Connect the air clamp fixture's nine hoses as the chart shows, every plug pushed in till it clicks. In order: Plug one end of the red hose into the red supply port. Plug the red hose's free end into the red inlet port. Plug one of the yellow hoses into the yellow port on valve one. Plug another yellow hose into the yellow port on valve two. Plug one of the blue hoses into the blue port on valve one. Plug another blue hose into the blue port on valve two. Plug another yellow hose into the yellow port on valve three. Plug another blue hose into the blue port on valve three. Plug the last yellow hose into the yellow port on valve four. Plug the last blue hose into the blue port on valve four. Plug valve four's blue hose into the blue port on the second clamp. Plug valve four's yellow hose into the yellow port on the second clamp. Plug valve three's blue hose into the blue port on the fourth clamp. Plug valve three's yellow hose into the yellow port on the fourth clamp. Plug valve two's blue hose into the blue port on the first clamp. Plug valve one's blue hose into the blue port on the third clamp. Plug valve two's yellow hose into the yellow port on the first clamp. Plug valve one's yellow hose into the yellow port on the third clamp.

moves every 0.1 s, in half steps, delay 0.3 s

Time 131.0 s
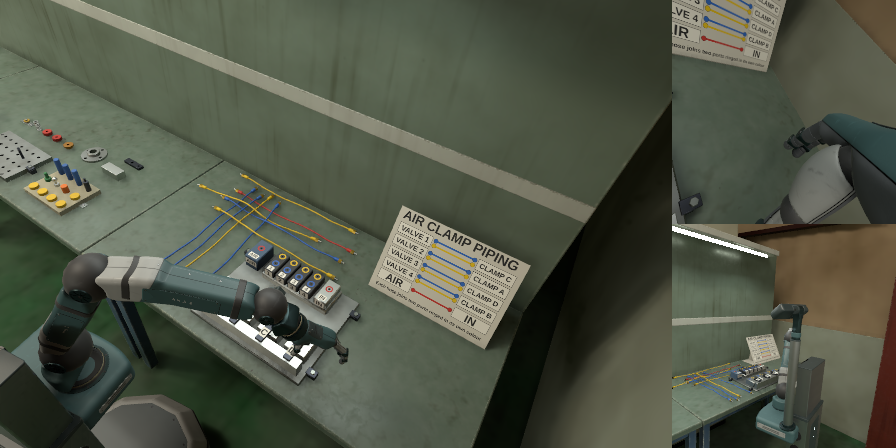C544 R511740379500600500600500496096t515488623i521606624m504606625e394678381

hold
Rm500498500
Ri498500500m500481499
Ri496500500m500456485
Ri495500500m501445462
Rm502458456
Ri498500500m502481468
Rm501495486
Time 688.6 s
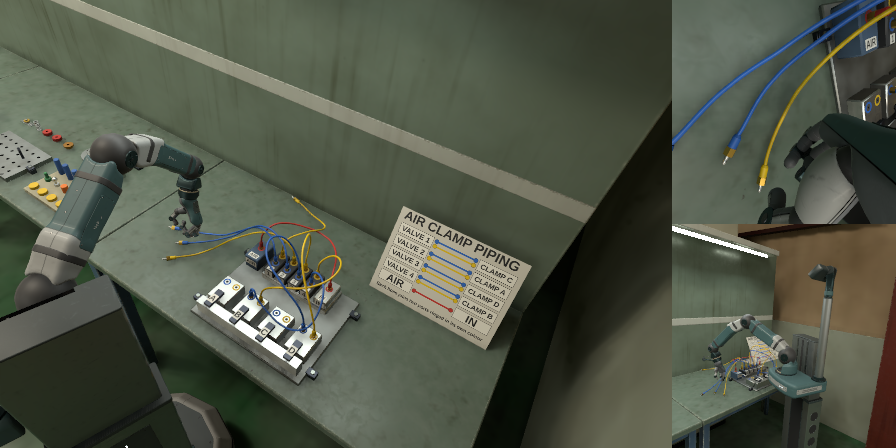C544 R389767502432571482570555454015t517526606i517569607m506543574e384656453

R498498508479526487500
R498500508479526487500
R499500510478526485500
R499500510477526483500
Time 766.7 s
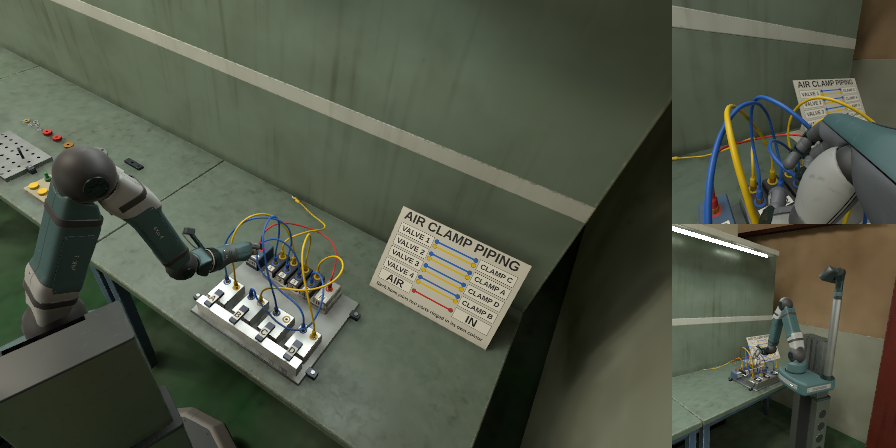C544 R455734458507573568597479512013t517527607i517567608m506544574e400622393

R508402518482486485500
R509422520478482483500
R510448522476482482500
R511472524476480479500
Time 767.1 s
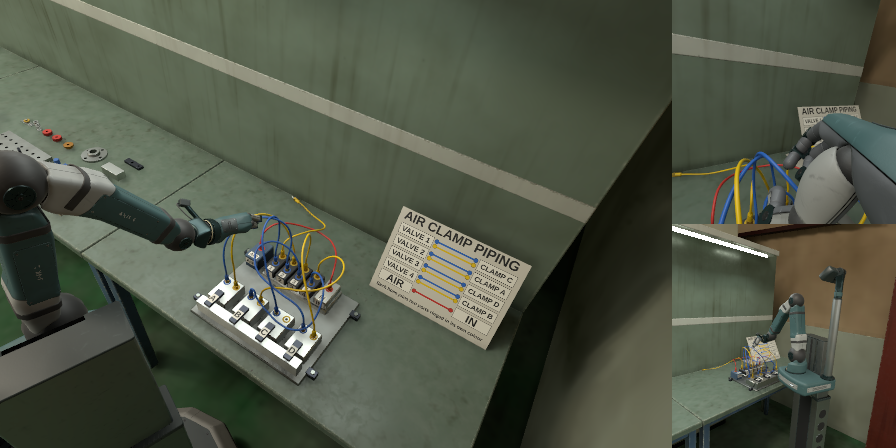C544 R456711460508577563595474519013t517527607i517567608m506544574e382616376

R512486525476480479500
R511494524477480481500
R510498522477480481500
R509498523478480478500
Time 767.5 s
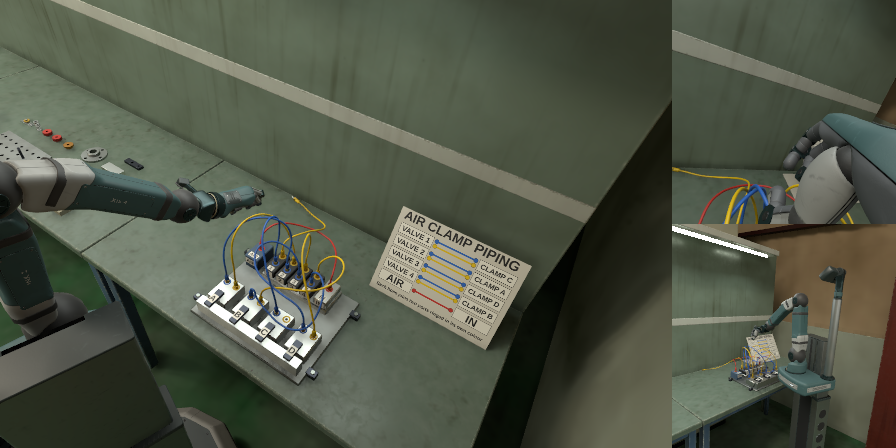C544 R458698464512586550586466537013t517527607i517567608m506544574e377615372

R510498525478480478500
R509500523477480481500
R509500523477480481500
R509500523478478478500
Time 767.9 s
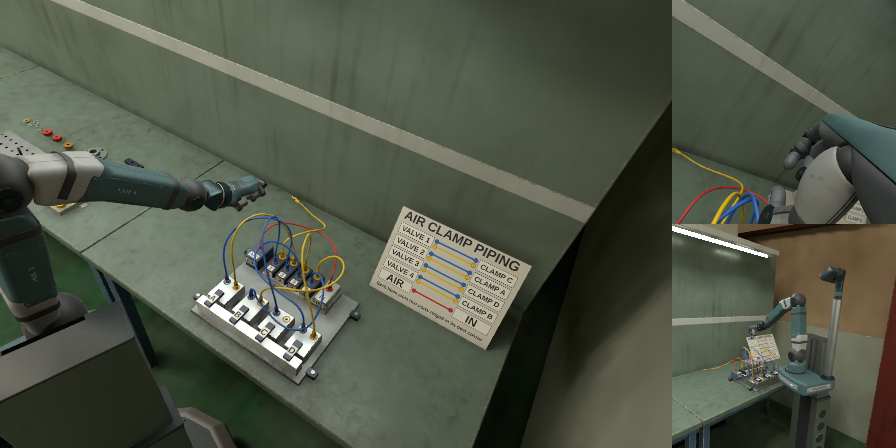C544 R461697468519591537573462556013t517527607i517567608m506544574e380615375

R510500522478478478500
R510500522479480480500
R509500523479480480500
R508500521479478480500
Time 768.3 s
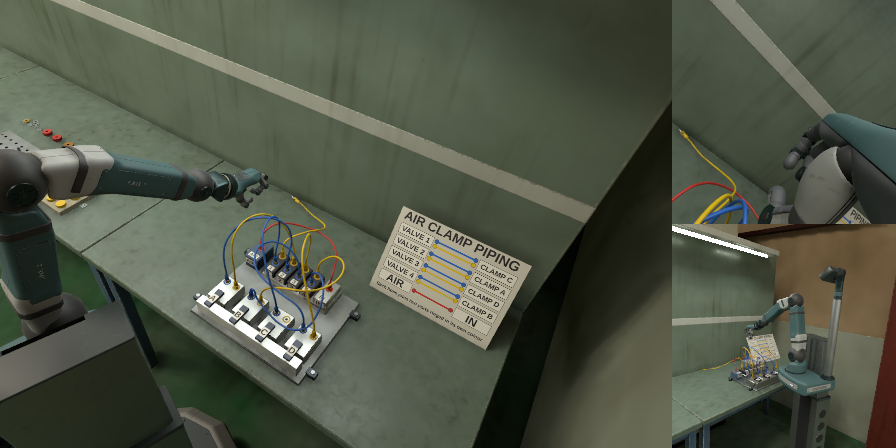C544 R463698473529593524557463573013t517527607i517567608m506544574e383616379

R508500521479478480500
R509502523481478479500
R510502522481478479500
R509502520481478479500
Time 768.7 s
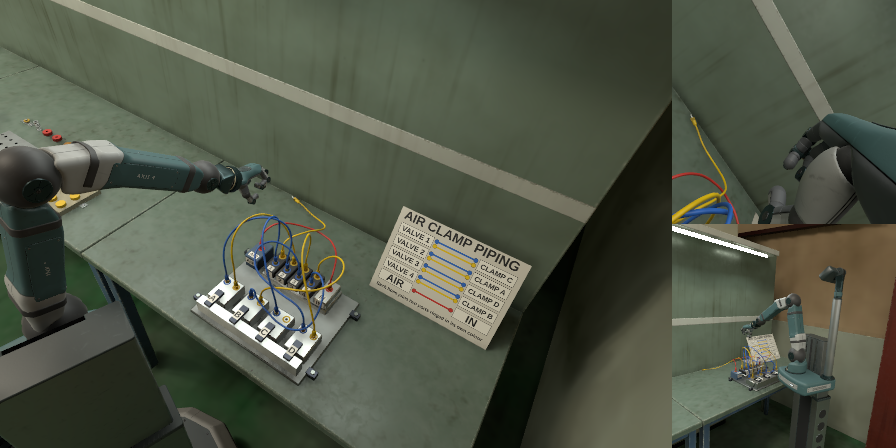C544 R466698477540590515538469587013t517527607i517567608m506544574e386617383

R508502521481478479500
R508506521479478480500
R509514520479478480500
R509528520481478479500
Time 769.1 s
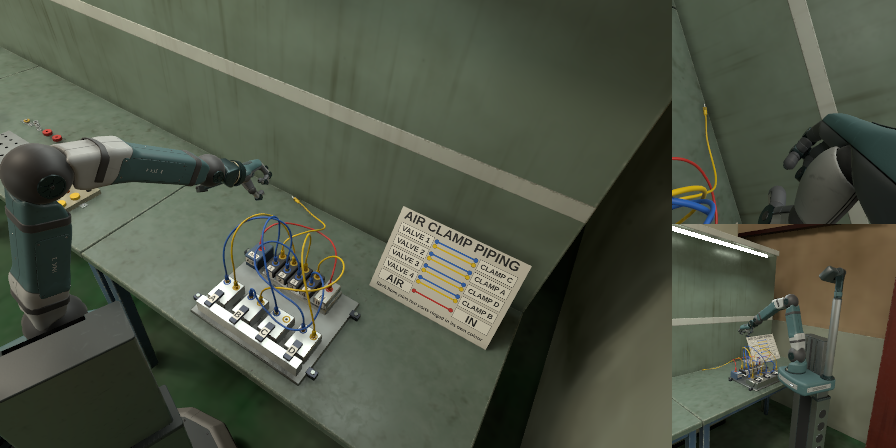C544 R469698482552585509519479596013t517527607i517567608m506544574e389618387

R509544520481478479500t499494500i499506500
R509566520481478479500t498485506i498517508
R509584520481478479500t497481513i498518513
R507592517485482481500t497485512
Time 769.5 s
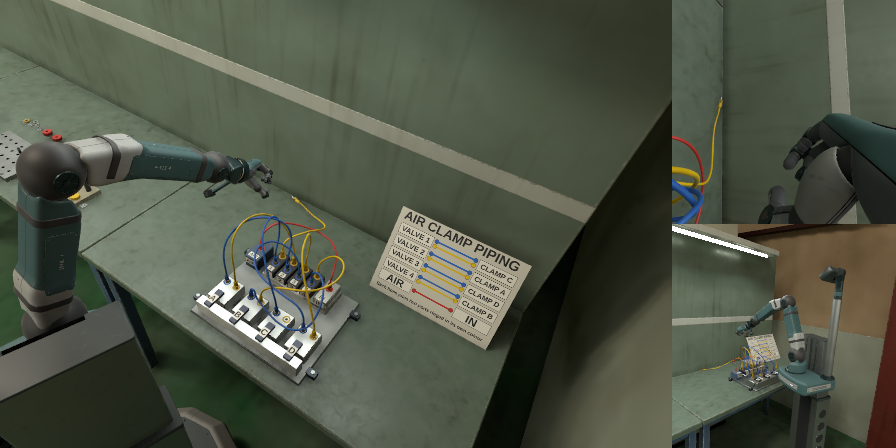C544 R471701486564577506500492600013t517527607i517567608m506544574e392620392

R504588511489486485500i500506505
R502570508492490491500t500497502
R501548506494494494500i500501500
R499526503
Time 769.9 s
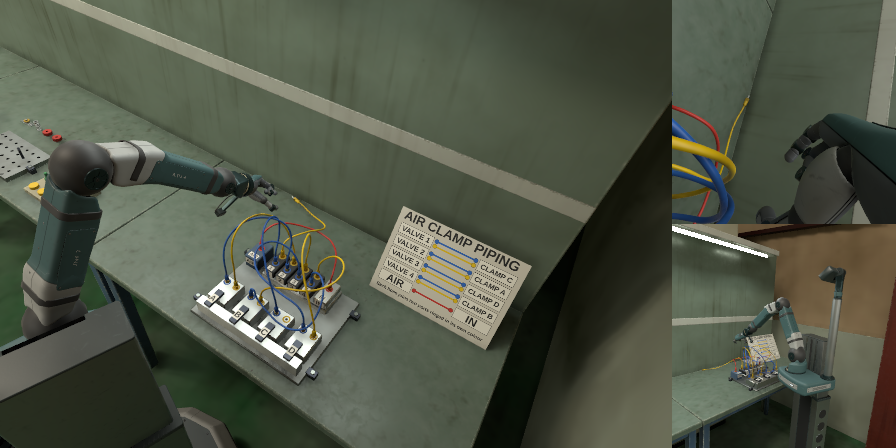C544 R474718490574567507484508598040t515509618i515586620m506544574e399625402

Rt501499500
Rt501499500
hold
Rt501500500
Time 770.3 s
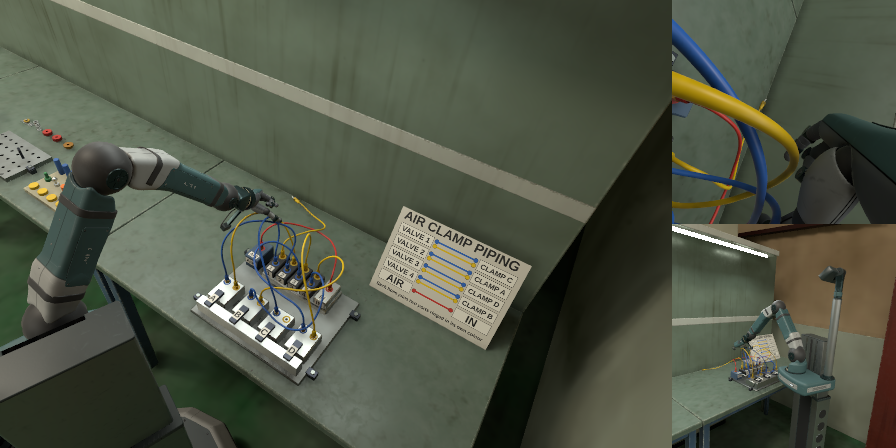C544 R475729491577563508479513597044t514507620i515588621m506544574e403630407

Rt501500500 B502500500
B510500500
B522500500
Rt501500499 B534500500
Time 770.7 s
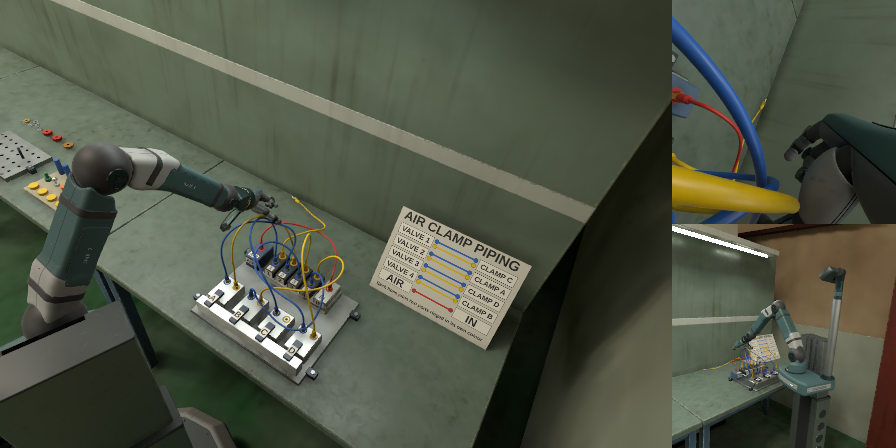C544 R474729491577563508479513597044t515506620i515588621m506544574e403630407

B545500500
Rt500500501 B553500499
Rt499500501 B560500499
B563500500
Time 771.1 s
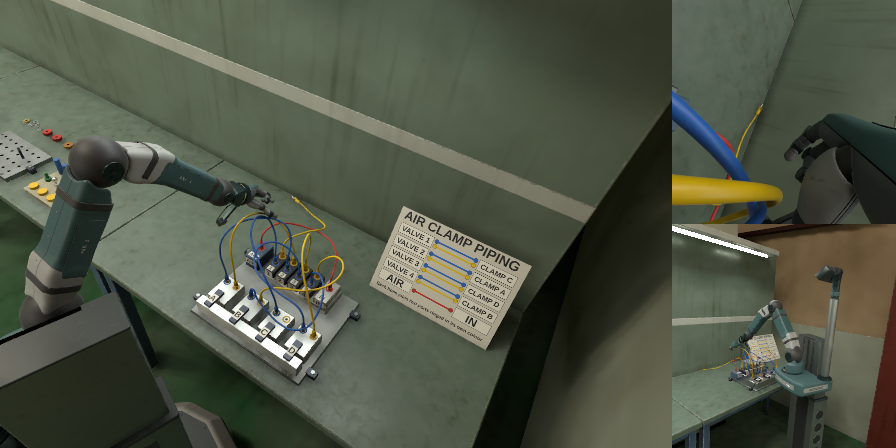C544 R471729496577564508479513597044t515506620i515588621m506544574e398630415

B562500500
B559500499
B553500499
B544500500
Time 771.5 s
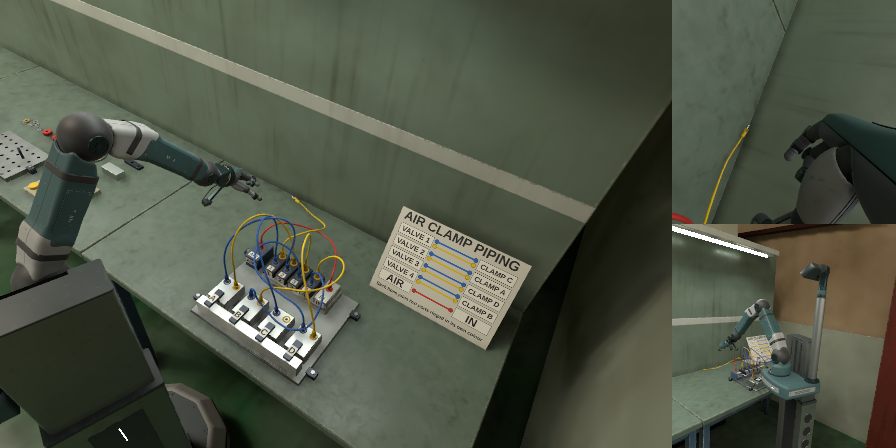C544 R456729516577564508479513597044t515506620i515588621m506544574e383630435

B533500500
B521500500
B509500500
hold
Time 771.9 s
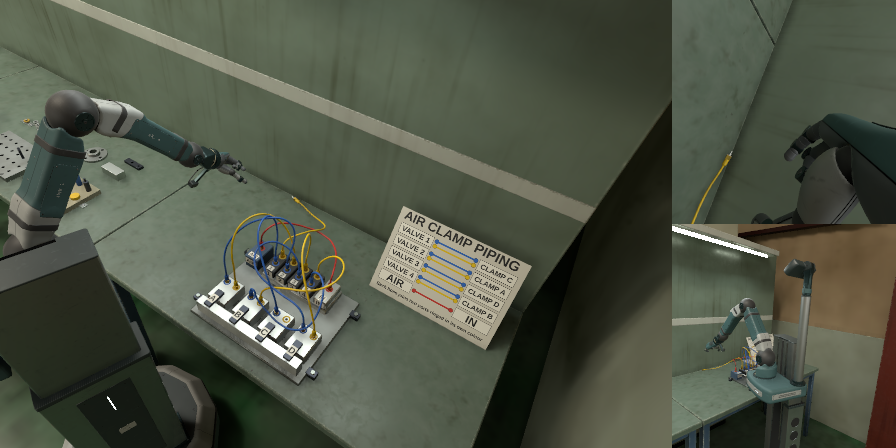C544 R440729537577563508479513597044t515507620i515588621m506544574e369630453

hold
hold
hold
hold
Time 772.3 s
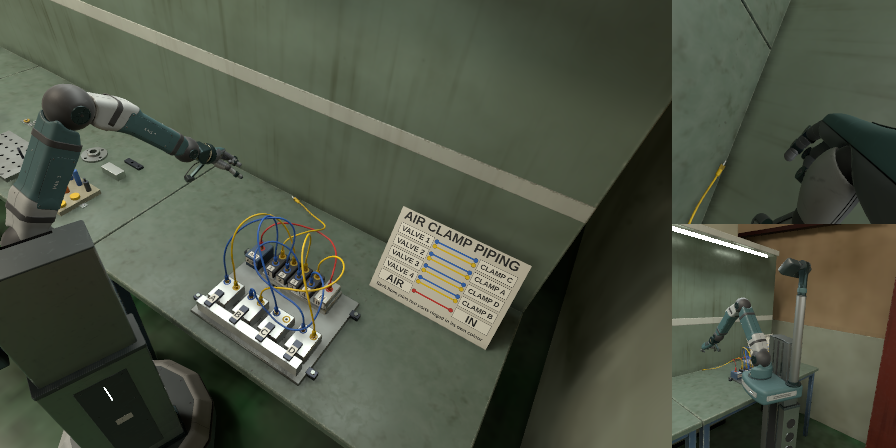C544 R437729542577563508479513597044t515507620i515588621m506544574e366630458

hold
R519510505
R538522510499504498500
R559532514501504497500
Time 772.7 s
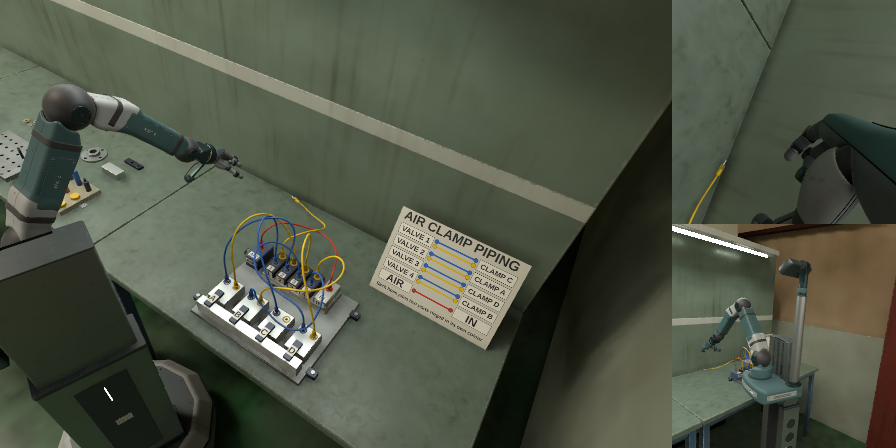C544 R437729541577563508479513597044t515507620i515588621m506544574e366630458

R573538518501506495500
R581544520501506495500
R582548522500506496500
R587548521500506496500
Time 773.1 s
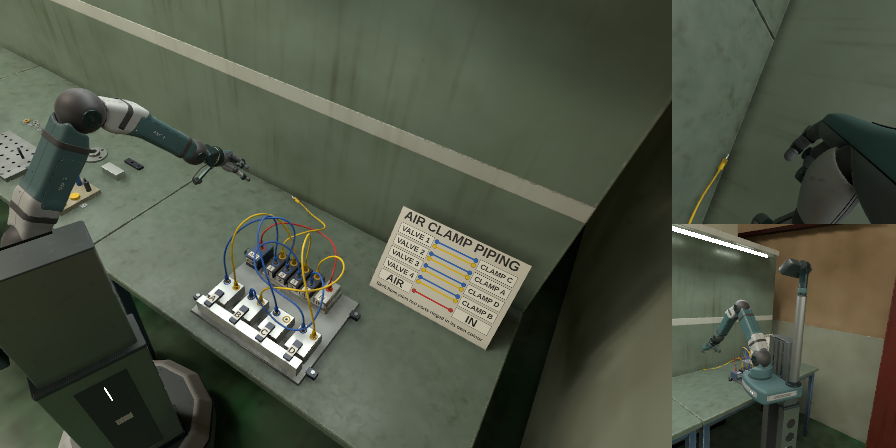C544 R443732543577563506481513597044t515507620i515588621m506544574e371634462

R587546521500504493500
R586548520500504493500
R582550522501504495500
R579556521501504495500
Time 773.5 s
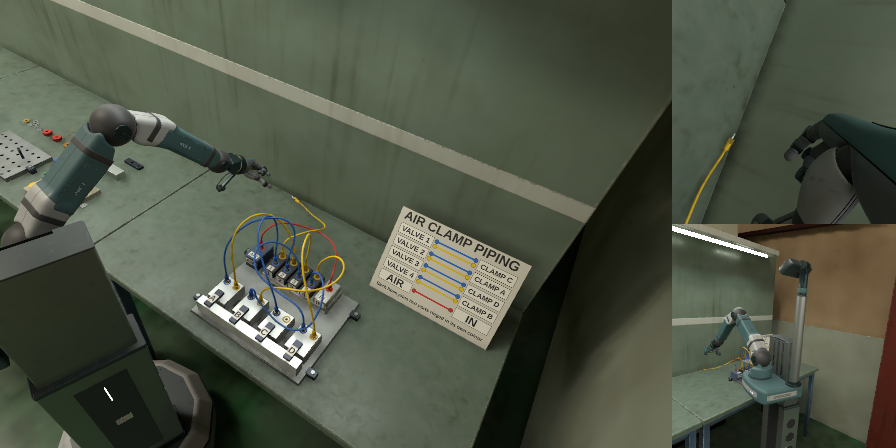C544 R464743548580560502487514598044t515507620i515588621m506544574e382647469

R574562519501504495500
R566572517
R556578516501502497500
R545578513501502497500
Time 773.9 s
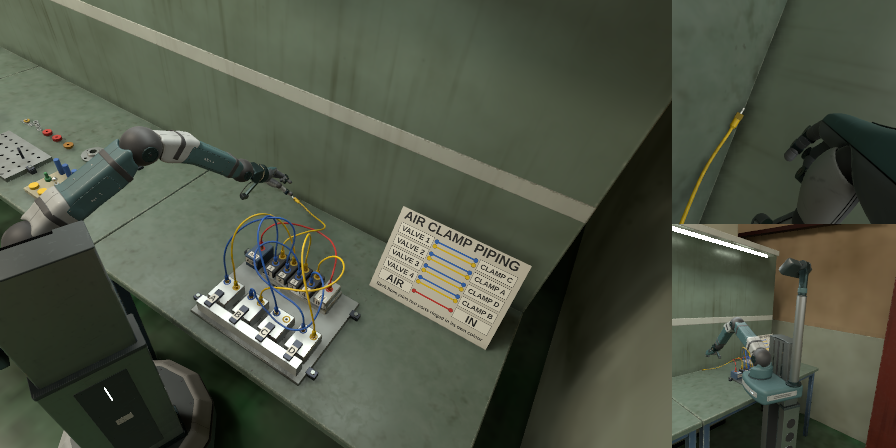C544 R482754552582557499491514599044t515507620i515588621m506544574e393666474

R535572512502502499500
R526556508
R517538506
R506518503
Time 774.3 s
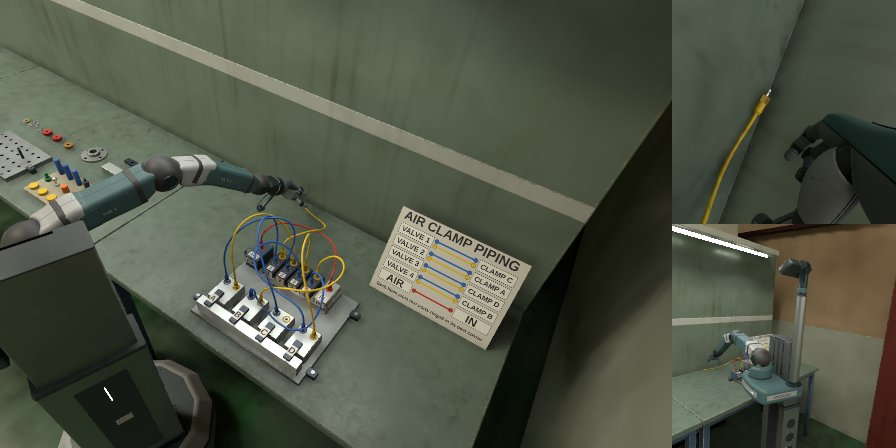C544 R495770555583556497493515599044t515507620i515588621m506544574e399689477

R501506502
R499500503500500500500
R498500501500500500500
hold
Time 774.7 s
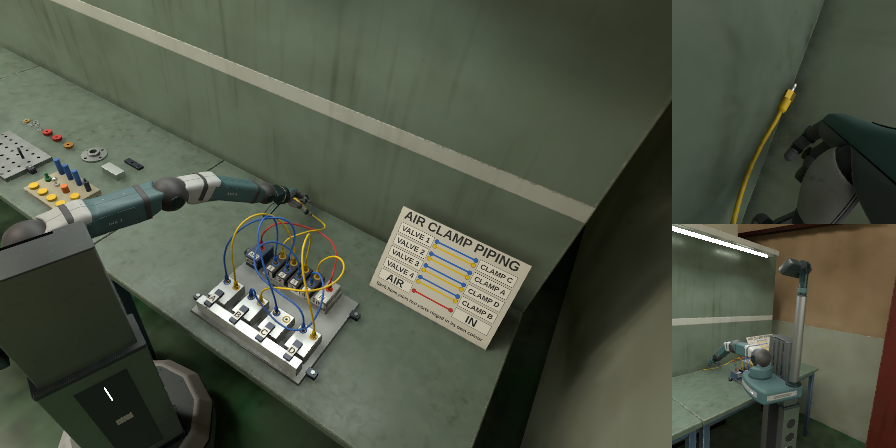C544 R499780556583556496494515599044t515507620i515588621m506544574e400704477

hold
hold
hold
R501516502
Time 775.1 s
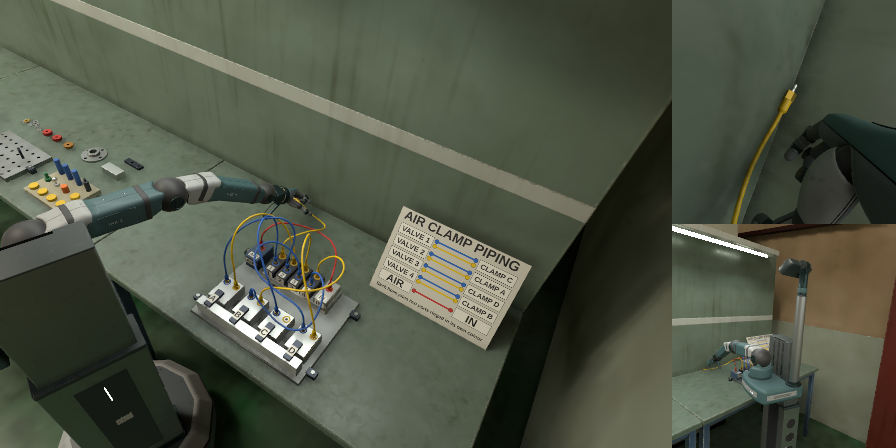C544 R499780556583556497494514599044t515507620i515588621m506544574e400705477

R501534502
R499538498
R495528496
R480514486500502504500
R463504476501504509500
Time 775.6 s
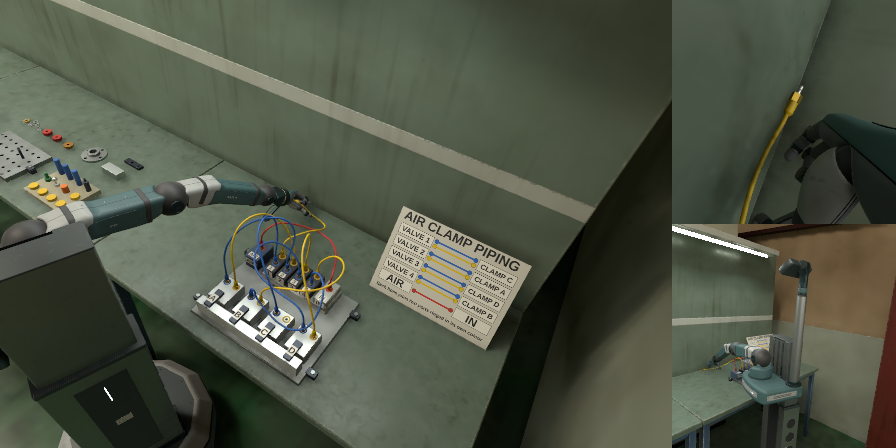C544 R499783557583556497494514599044t515507620i515588621m506544574e400710477

R451498468501506513500
R450498466501506513500
R452498465501506513500
R452500465499506514500
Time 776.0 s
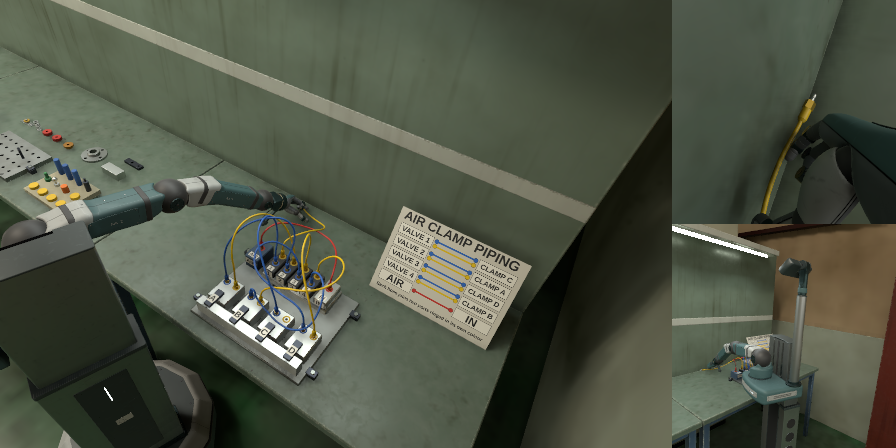C544 R496787555582558496495514599044t515507620i515588621m506544574e400703477

R449500465498504513500
R448498466500504512500
R448498466499504510500
R447500464499504510500
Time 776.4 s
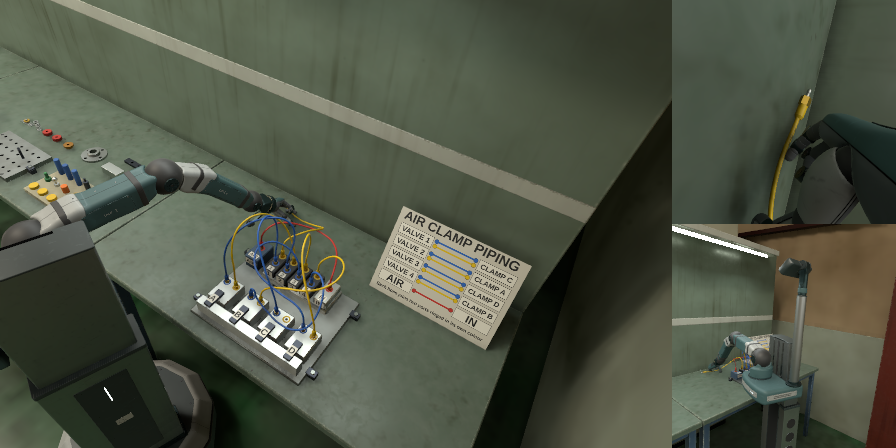C544 R485787547576565493498513599044t515507620i515588621m506544574e399687477

R445500465501502509500
R443500466500502507500
R441500467500502507500
R441500467500500507500
